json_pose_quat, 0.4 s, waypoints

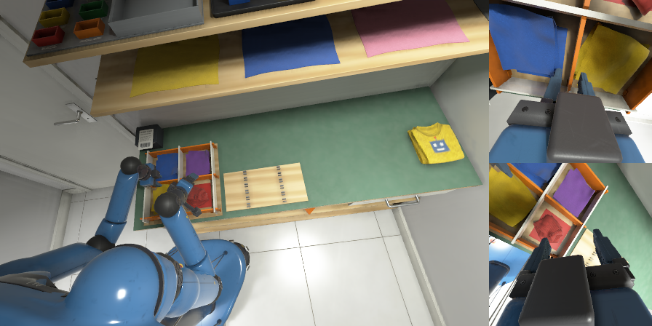R 395 -157 205, 52 1 -85, 67 -63 40, 84. L 482 43 69, 6 0 -100, -100 -2 -6, 34. Base. Camera 114 -455 1044, 39 7 -92, -7 -99 -11
{"right": {"position": [0.395, -0.157, 0.205], "rotation": [0.112, 0.867, 0.417, 0.248], "gripper": 0.084}, "left": {"position": [0.482, 0.043, 0.069], "rotation": [0.021, -0.713, 0.701, -0.018], "gripper": 0.034}, "base": [0.000, 0.000, 0.000]}

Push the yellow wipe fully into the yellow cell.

{"right": {"position": [0.396, -0.158, 0.205]}, "left": {"position": [0.484, 0.043, 0.035], "rotation": [0.025, -0.713, 0.701, -0.022], "gripper": 0.031}}
